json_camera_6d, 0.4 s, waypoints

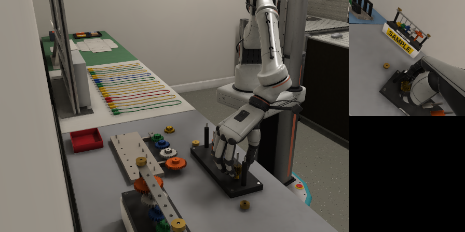R 195 160 1105, 1 92 39, -87 19 -44, 35, tips 21 38 177, 30 92 178, 5 96 178, -17 88 173, -39 91 155. Base. Camera 1452, -3 -92 -40
{"arm": {"position": [0.195, 0.160, 1.105], "rotation": [0.485, 0.336, -0.808, -0.875, 0.194, -0.444], "gripper": 0.035, "thumb": [0.021, 0.038, 0.177], "index": [0.030, 0.092, 0.178], "middle": [0.005, 0.096, 0.178], "ring": [-0.017, 0.088, 0.173], "little": [-0.039, 0.091, 0.155]}, "base": [0.000, 0.000, 0.000]}

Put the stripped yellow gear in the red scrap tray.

{"arm": {"position": [0.181, 0.072, 1.072], "rotation": [0.468, 0.340, -0.816, -0.884, 0.187, -0.429], "gripper": 0.020, "thumb": [0.022, 0.046, 0.175], "index": [0.030, 0.087, 0.177], "middle": [0.005, 0.093, 0.177], "ring": [-0.017, 0.088, 0.173], "little": [-0.039, 0.091, 0.155]}, "base": [0.000, 0.000, 0.000]}
